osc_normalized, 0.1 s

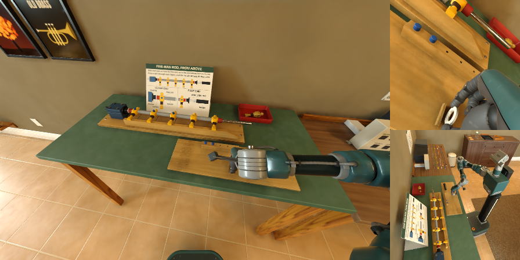R 422 -161 33, -1 0 -100, 98 -22 -1, 13, tips 15 27 124, 16 67 125, 6 44 72, -10 40 63, -21 39 57. Base. Head 0 44. Camera 135 -4 529, 72 0 -70, 0 -100 0

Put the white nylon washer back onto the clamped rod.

[0.015, -0.016, 0.083, 0.000, 0.000, 0.000, 1.00, 0.004, 0.011, -0.002, 0.000, 0.000, 0.000, 0.000, 0.000, -0.006, 0.000, 0.000, 0.000, 0.000, 0.000, 0.000, 0.000, 0.000, 0.000, 0.000, 0.000]
